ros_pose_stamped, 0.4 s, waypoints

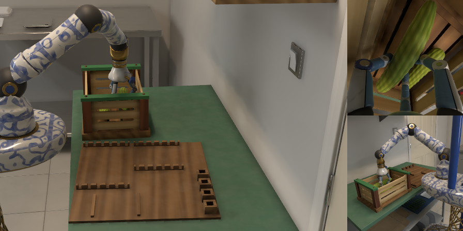R 443 326 93, 0 0 -100, -100 -1 0, 45, tips 0 -38 147, 23 13 145, -24 14 145. Base. Camera 333 -1626 956, 15 89 -43, 99 -16 2
pose: {position: {x: 0.4428, y: 0.3263, z: 0.0927}, orientation: {x: 0.711, y: -0.704, z: 0.001, w: 0.002}}
gripper: {position: 0.0451}
thumb: {thumb_x: 0.0000, thumb_y: -0.0376, thumb_z: 0.1468}
index: {index_x: 0.0228, index_y: 0.0134, index_z: 0.1450}
middle: {middle_x: -0.0238, middle_y: 0.0143, middle_z: 0.1452}
base: {forward: 0.0000, left: 0.0000, turn_left: 0.000}

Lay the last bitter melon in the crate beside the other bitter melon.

pose: {position: {x: 0.4423, y: 0.3269, z: 0.0548}, orientation: {x: 0.711, y: -0.703, z: 0.001, w: -0.001}}
gripper: {position: 0.0298}
thumb: {thumb_x: 0.0000, thumb_y: -0.0145, thumb_z: 0.1389}
index: {index_x: 0.0203, index_y: -0.0005, index_z: 0.1417}
middle: {middle_x: -0.0185, middle_y: -0.0010, middle_z: 0.1403}
base: {forward: 0.0000, left: -0.0002, turn_left: 0.000}
